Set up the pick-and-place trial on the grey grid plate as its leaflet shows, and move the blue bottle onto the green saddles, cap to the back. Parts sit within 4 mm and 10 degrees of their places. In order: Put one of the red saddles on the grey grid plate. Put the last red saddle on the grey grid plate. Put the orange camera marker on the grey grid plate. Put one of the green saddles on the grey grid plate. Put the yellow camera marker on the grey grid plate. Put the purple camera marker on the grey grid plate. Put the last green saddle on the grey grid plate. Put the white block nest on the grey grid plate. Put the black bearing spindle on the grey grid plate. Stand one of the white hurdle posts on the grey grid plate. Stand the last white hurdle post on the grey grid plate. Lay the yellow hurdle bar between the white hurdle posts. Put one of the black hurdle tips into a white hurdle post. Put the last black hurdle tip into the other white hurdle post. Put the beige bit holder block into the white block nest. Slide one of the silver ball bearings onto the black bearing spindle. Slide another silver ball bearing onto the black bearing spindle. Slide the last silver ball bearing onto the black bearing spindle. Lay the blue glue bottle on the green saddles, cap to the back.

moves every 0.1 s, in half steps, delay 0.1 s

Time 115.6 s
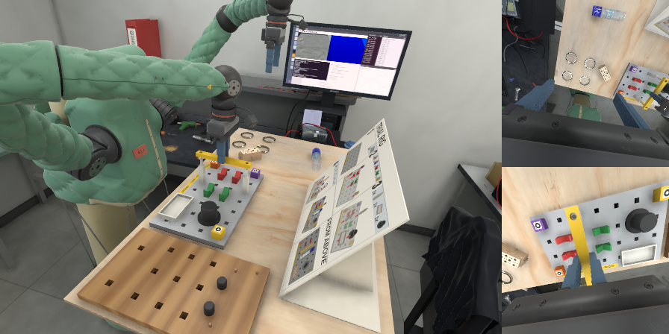C531 R489599417500600500468499405017e384529348 L524548494500600500473500404110e474517608

hold
R499498502
hold
hold
R499500502
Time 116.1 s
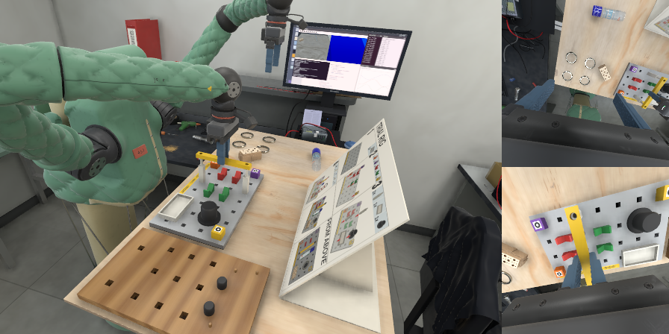C531 R489600417500600500468500405017e384529348 L524548494500600500473500404110e474517608

R499502502501500498500
R499508502
R497514501
R498516503
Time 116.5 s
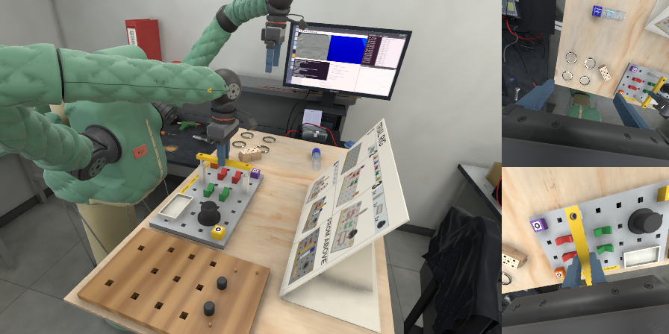C531 R489601417500600500468500405017e384530347 L524548494500600500473500404110e474517608

R498516503
R498516503
R498514503
hold
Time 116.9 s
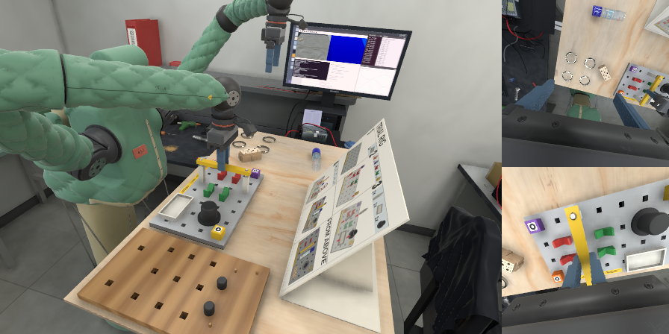C531 R489605417500600500468500405017e385531347 L524548494500600500473500404110e474517608

hold
hold
R499498502500502500511
hold
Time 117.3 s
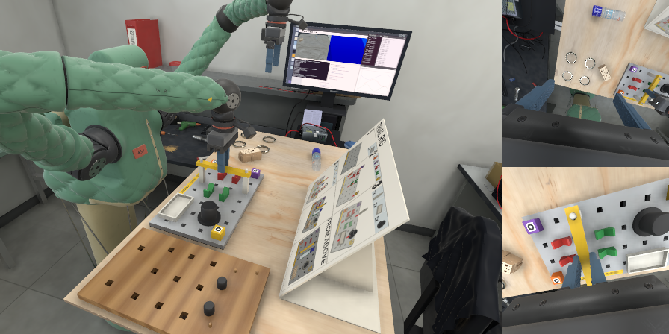C531 R489606417500600500468500405017e385531347 L524548494500600500473500404110e474517608

hold
hold
hold
hold
R498494503
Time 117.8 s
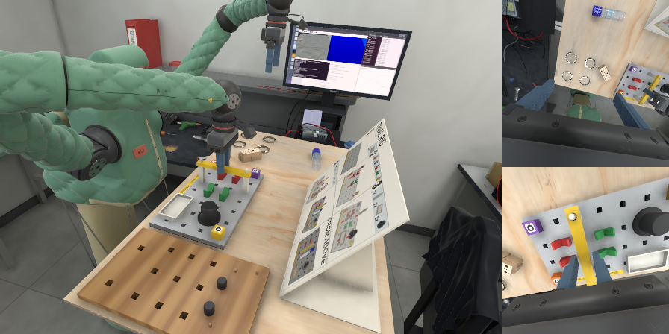C531 R489606417500600500467500406028e385531347 L524548494500600500473500404110e474517608

R498490503
R497474501
R498452499
R499450476
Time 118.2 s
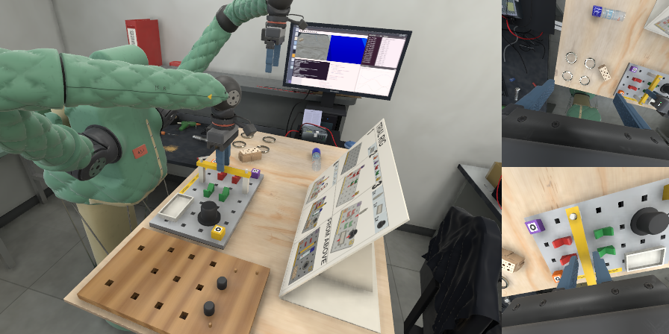C531 R489603417500600500467501406028e384530347 L524548494500600500473500404110e474517608

R498470435500502500500e484526476
R499492405500506500506e480542461
R501504394500508500500e477544462
R502508392498508499500e479542466
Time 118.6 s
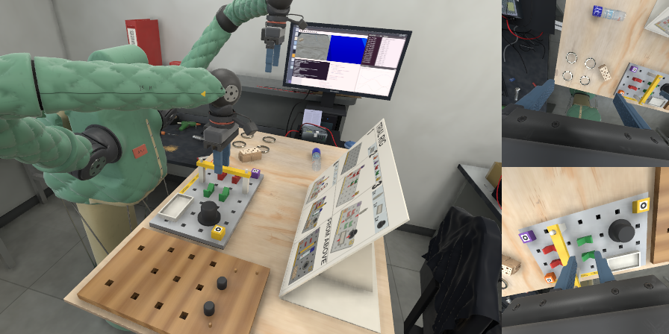C531 R489598402500600501465501406034e378535342 L524548494500600500473500404110e474517608

R501510394497508501500e481544467
R500508398497510501500
R500510398498510499500
R500510396498510499500
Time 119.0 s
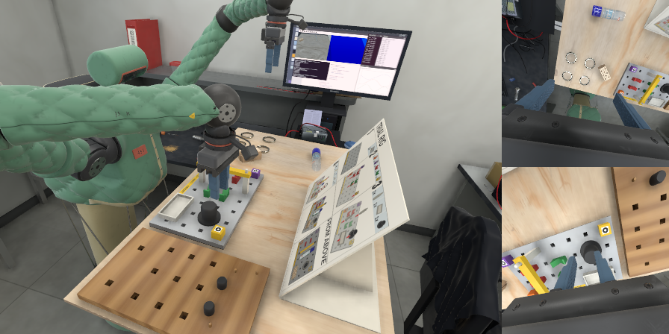C531 R490601375501600501457501409034e370547333 L524548494500600500473500404110e474517609

R501510397499510502500
R502510395499510502500
R501512394498510499500e497536479
R500510396498510499500e498536480
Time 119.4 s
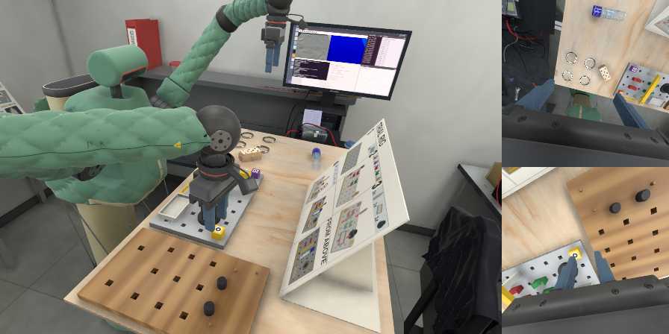C531 R490604355500600501452501412034e366552330 L524548494500600500473500404110e474517609

R501510394498510499500
R501510401497508501500
R502514400497508501500
R501520413
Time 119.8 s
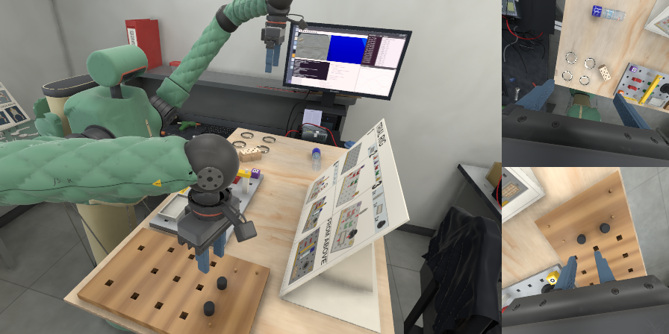C531 R490607331500600501446501416034e364559326 L524548494500600500473500404110e474517609

R500524436498502499500
R499522464
R499514487
R497506501
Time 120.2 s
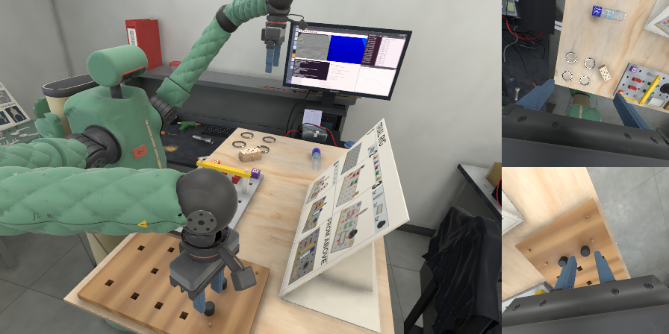C531 R491613318500600501444501417034e364563324 L524548494500600500473500404110e474517609

hold
hold
hold
hold
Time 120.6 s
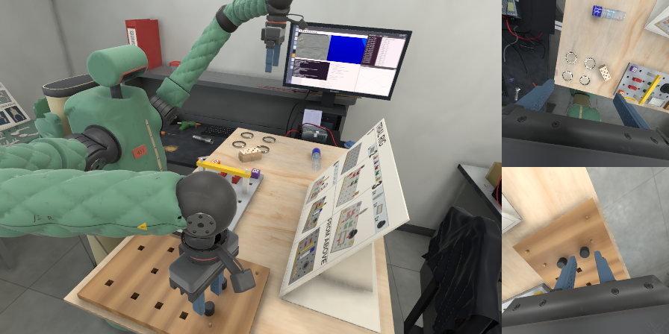C531 R491613319500600500444500417034e364564324 L524548494500600500473500404110e474517609

R501502503
R501508503
R500522504
R500532504
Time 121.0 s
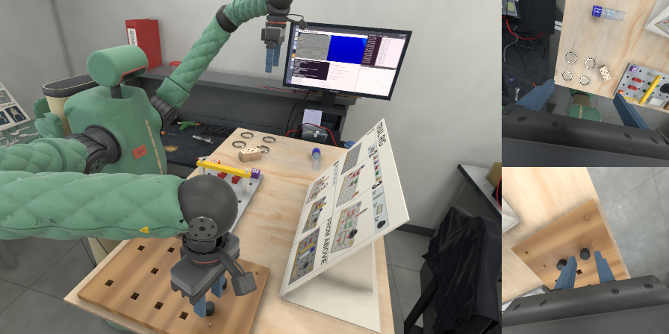C531 R491615319500600500444500417034e364564324 L524548494500600500473500404110e474517609

R499526502
R499512502
R498502503
hold
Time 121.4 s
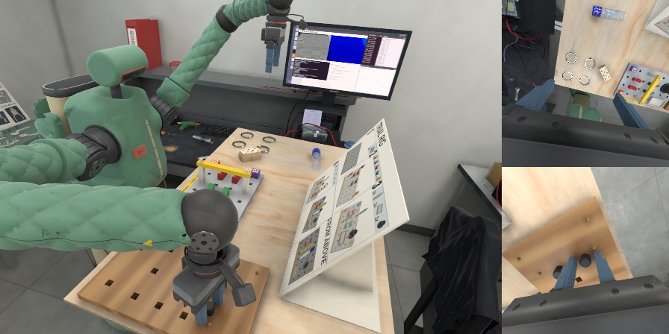C531 R491621319500600500445500417034e364566323 L524548494500600500473500404110e474517609

R498496503500502500475
hold
hold
hold
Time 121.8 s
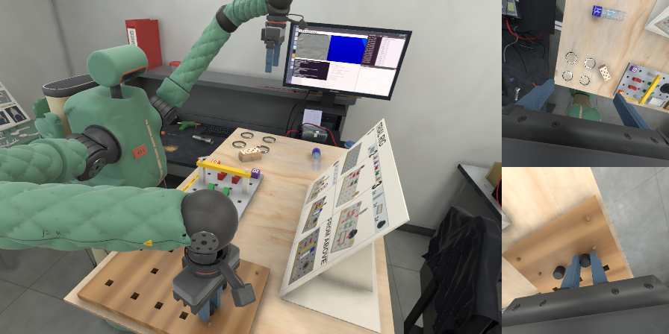C531 R491621319500600500444500417019e364566323 L524548494500600500473500404110e474517609

hold
R496490502
R497484505
R496468514e514492504
R495454527e510486506
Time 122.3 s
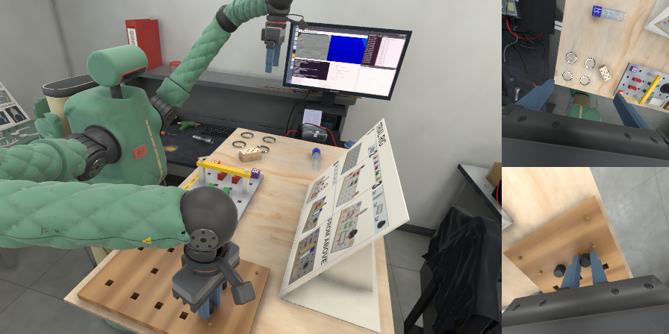C531 R491619319500600500444500417019e364565323 L524548494500600500473500404110e474517609

R488454561e505482508
R482466593
R477472608
R477474611
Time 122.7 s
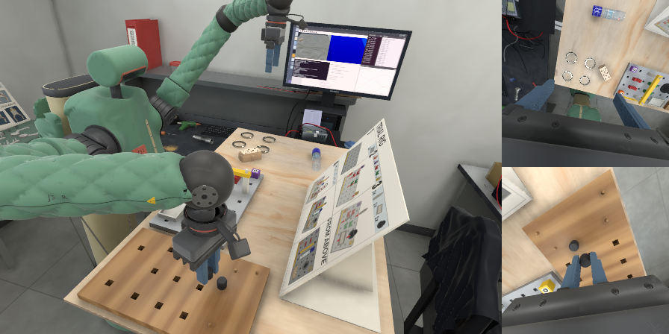C531 R488610336500600499444500417019e362561325 L524548494500600500473500404110e474517609

R478476614
R479476612
R479476612e515468517
R478476609e518470516
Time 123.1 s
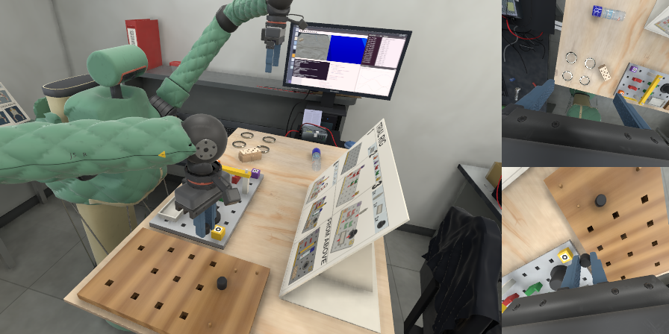C531 R484606357500600499444500417019e361556327 L524548494500600500473500404110e474517609

R478476614
R477476615
R478476614
R480476615
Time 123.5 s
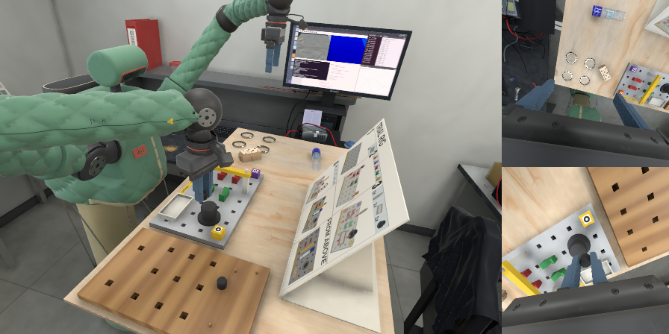C531 R480602381500600499444500417019e362548332 L524548494500600500473500404110e474517609

R478476614e531452534
R479478612e532454535
R480480610e535450539
R480482606e535450541
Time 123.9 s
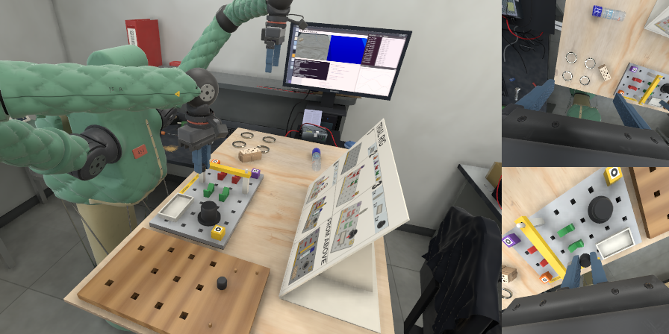C531 R475597408500600499444500417019e368534342 L524548494500600500473500404110e474517608

R483490591
R486498571
R492506542
R497512517
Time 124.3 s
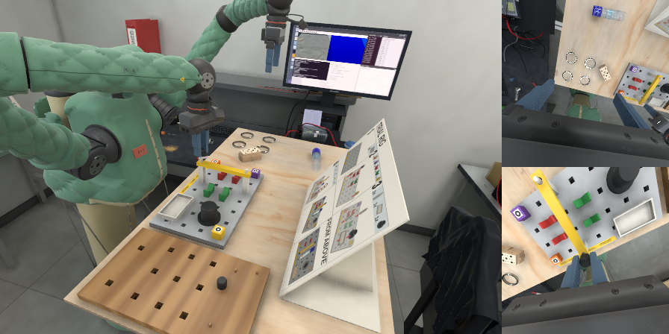C531 R472597422500600499444500417019e371528347 L524548494500600500473500404110e474517608

R499512502
R498506499
hold
R498498503
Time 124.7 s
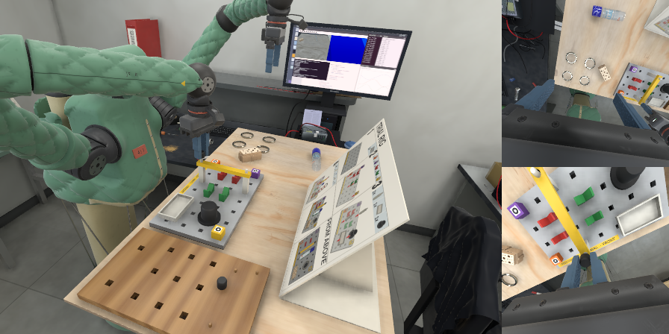C531 R472599423500600500444500417019e372528348 L524548494500600500473500404110e474517608

hold
hold
R498500503500498500500
R496504502
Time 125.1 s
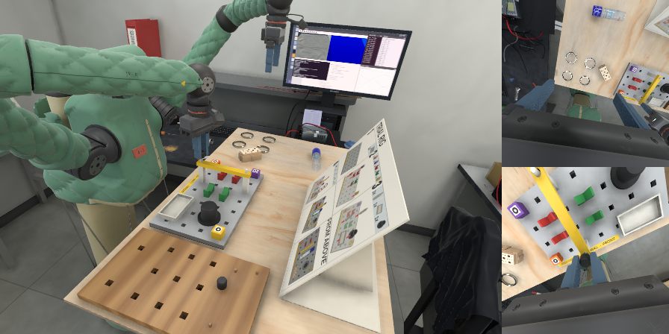C531 R472599423500600500444500417019e372528348 L524548494500600500473500404110e474517608

R496508502
R498510503
R498512503
R498510503
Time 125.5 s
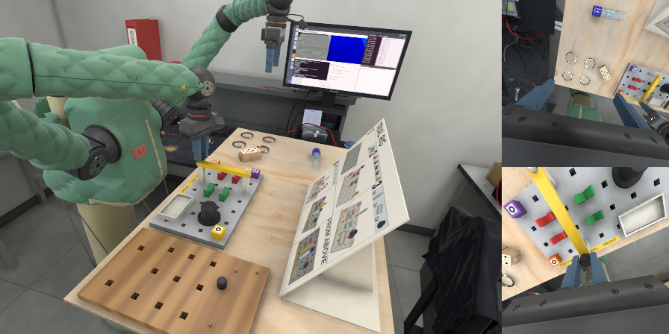C531 R472602423500600500444500417019e372528347 L524548494500600500473500404110e474517608

R499506502
R499500502
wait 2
R498496503500500500511
hold
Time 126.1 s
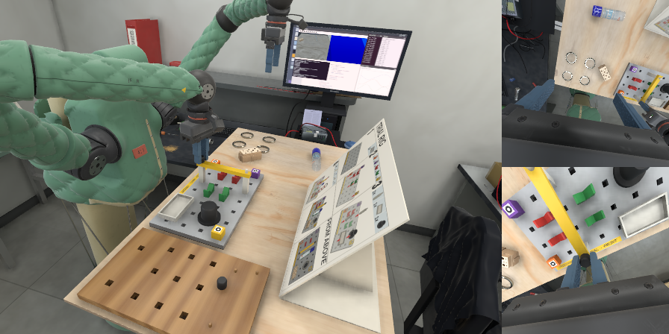C531 R472603423500600500445500417019e373528347 L524548494500600500473500404110e474517608

hold
hold
R498496503
R498492503
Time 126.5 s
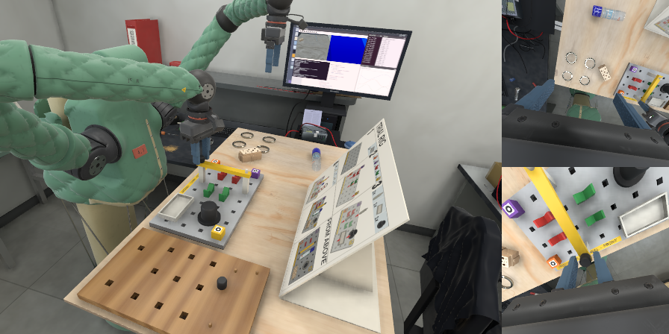C531 R472603423500600500445500417030e373528347 L524548494500600500473500404110e474517608

R499476502
R499454502
R503448483e499502497
R511462448e497522482
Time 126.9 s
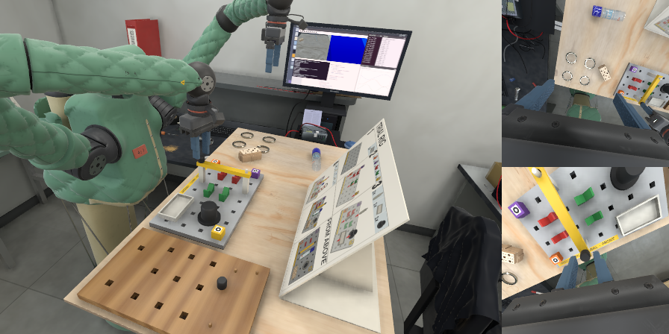C531 R472597422500600500445500417030e371527348 L524548494500600500473500404110e474517608

R519486417499500502510e496536469
R525502404
R525512400
R525516400498500499500
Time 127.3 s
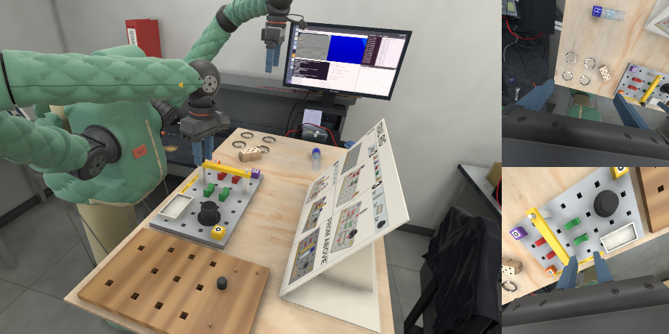C531 R477595404499600500445500417030e368534342 L524548494500600500473500404110e474517608

R524516402
R525516404e506542471
R525516404
R526516403
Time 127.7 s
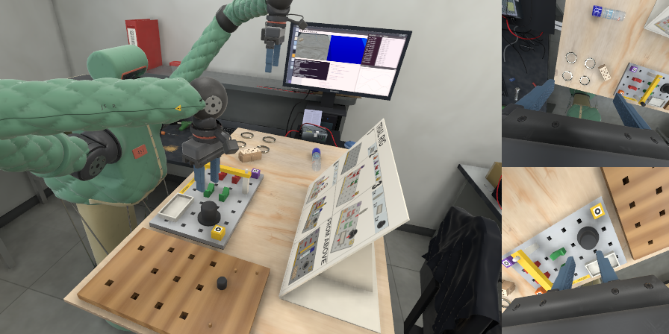C531 R483599382500600500445500417040e366544335 L524548494500600500473500404110e474517608

R525516400
R525516400
R525516404
R525516404e521526485
